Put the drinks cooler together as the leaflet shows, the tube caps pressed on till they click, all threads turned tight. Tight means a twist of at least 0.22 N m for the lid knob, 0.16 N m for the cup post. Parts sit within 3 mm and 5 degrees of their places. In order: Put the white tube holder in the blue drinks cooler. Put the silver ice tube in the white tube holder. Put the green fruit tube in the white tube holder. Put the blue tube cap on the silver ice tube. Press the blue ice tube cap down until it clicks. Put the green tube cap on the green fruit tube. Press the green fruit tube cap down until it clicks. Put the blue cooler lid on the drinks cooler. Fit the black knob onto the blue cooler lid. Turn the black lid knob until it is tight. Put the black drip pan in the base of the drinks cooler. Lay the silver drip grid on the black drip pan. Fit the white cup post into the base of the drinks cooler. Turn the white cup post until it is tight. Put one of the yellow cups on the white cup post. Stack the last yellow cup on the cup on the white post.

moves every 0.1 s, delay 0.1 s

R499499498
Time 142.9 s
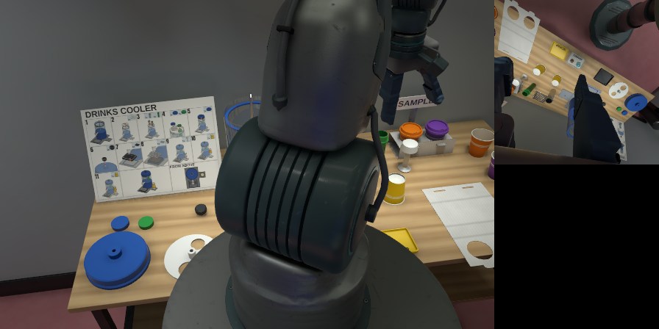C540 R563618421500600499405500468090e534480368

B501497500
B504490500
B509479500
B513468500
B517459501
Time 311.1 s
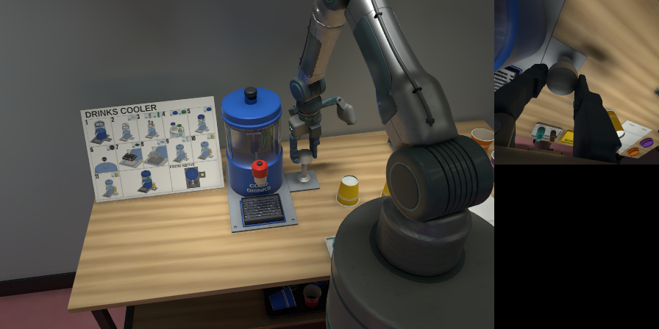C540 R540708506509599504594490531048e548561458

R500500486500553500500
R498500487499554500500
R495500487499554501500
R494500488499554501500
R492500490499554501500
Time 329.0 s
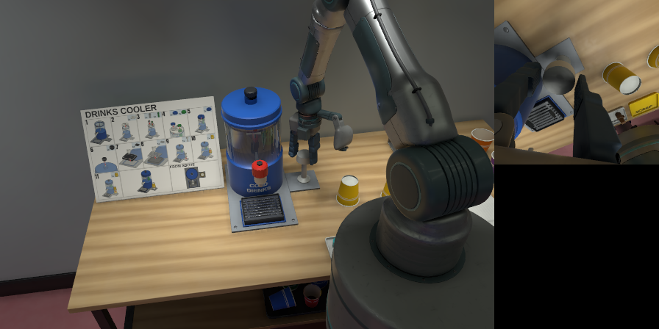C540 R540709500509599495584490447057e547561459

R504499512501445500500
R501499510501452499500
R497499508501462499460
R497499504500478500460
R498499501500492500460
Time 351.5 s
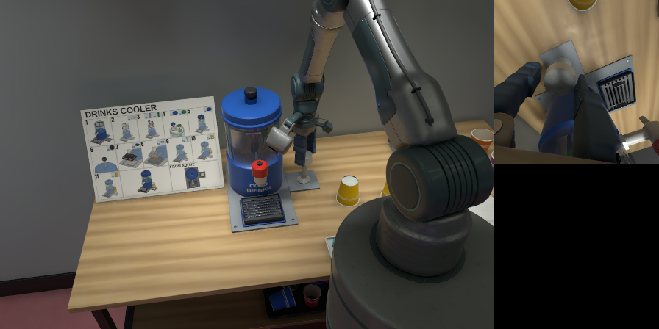C540 R530708499495599491444489418058e547561459

R510480491501499500500
R520489483501500500516
R531496475500503499500
R535501475498511498500
R532503482497521497500
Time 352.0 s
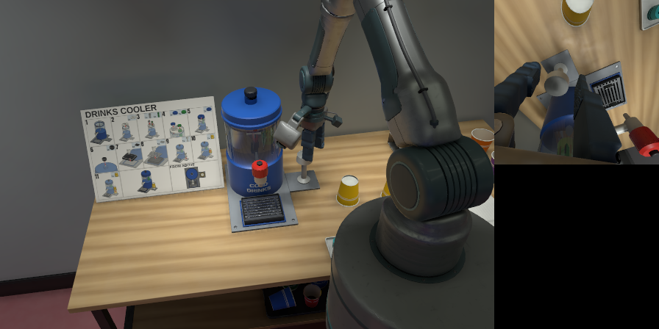C540 R537701493495600492443490418065e552553453

R528505488495530497500
R528505488493535497500
R526506486493536497500
R523507485493535497500
R516508485494529498500
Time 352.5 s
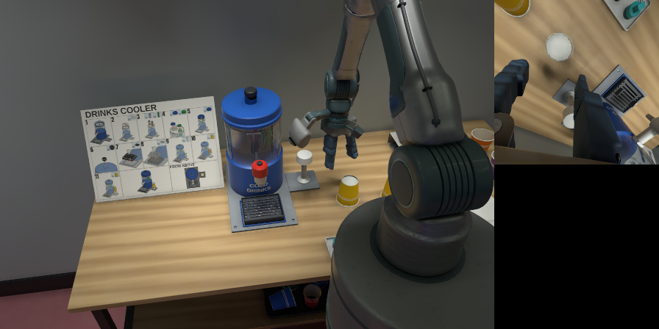C540 R552704486494599485411488457074e561553455

R511507487496522499500
R506504491498514500500
R503501495499507500500
R500500498
hold
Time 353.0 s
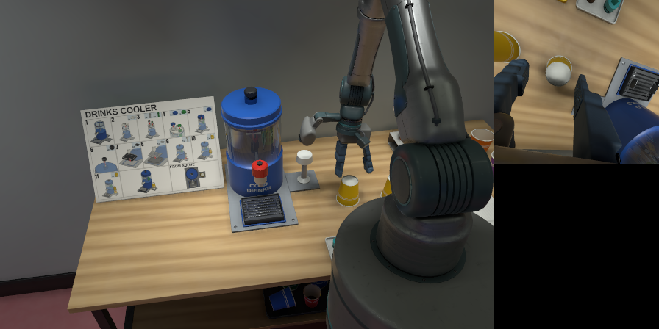C540 R558707481490598481401488492074e567555457

hold
hold
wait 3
R499498499
hold
hold
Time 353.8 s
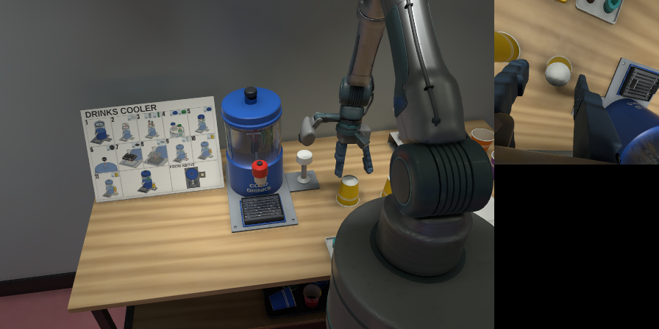C540 R557707481490598481401488491074e566555457

hold
R500507499
R501516499
R501524500
R501526500
R500522499
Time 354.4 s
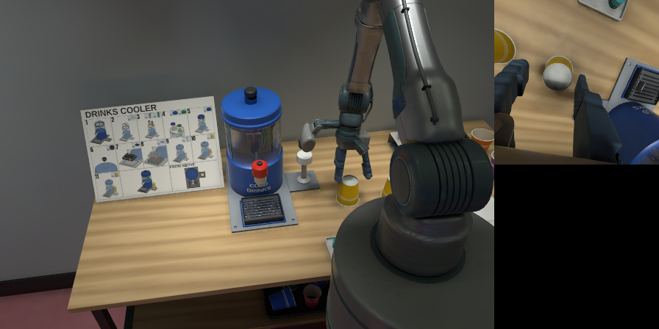C540 R558714481490598481401488491074e566560461

R501515499
R502508499
R503504499
R502501499
hold
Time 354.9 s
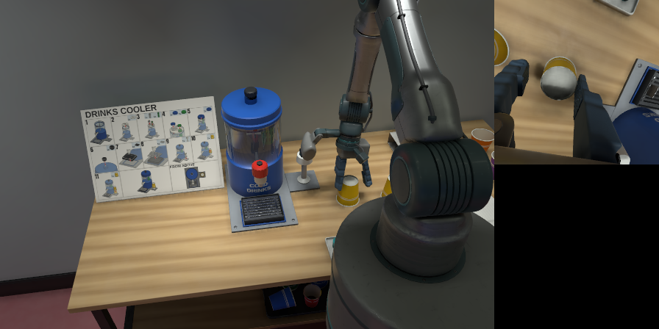C540 R559720481490598481401488491074e567566465

hold
R499499499500500500477
hold
R500499499
hold
hold
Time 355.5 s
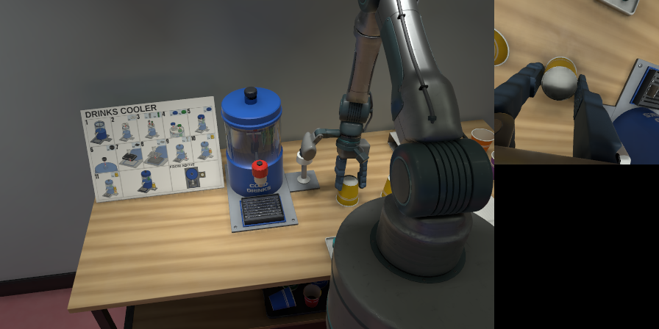C540 R559721481490598481401488491053e567566465

hold
hold
hold
R499485499
R499471501500502500497
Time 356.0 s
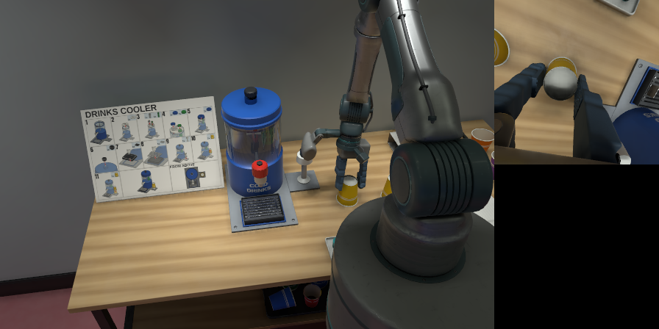C540 R559719481490598481401488491051e567565464

R496459509500510500496
R493456518500519500509
R488453528499527501500
R485452533499532502500
R480454535500534501500
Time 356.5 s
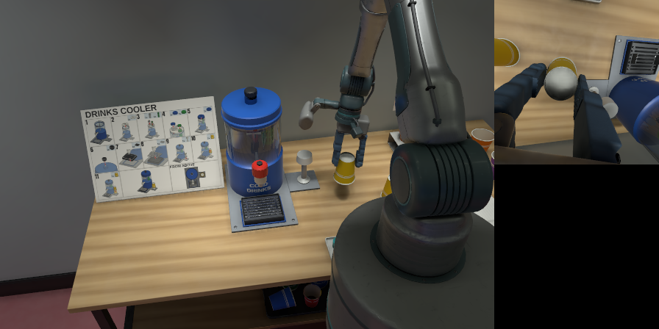C540 R555700489485598484403488520050e568553456

R475457535500533501500
R471467532500530500500
R470479529500526500500
R470494526500523500500
R472505523501521500500
